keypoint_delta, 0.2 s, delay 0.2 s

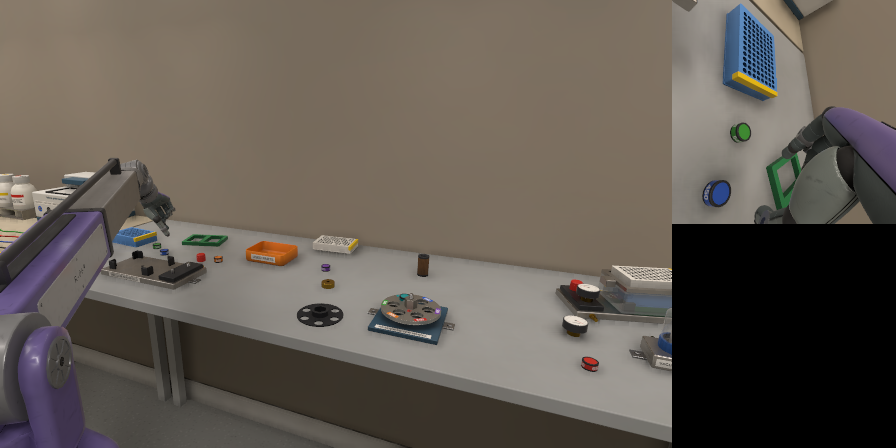R -529 357 1217, 38 92 14, -38 1 92, 32, tips 15 12 122, 15 83 123, 6 36 86, -8 31 78, -18 32 70. Base. Camera 431, 0 27 96, 100 0 0

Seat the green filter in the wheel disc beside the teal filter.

R447529527497502518492501505t500500500i500500500m500500500r500500499l500500500 B500500500
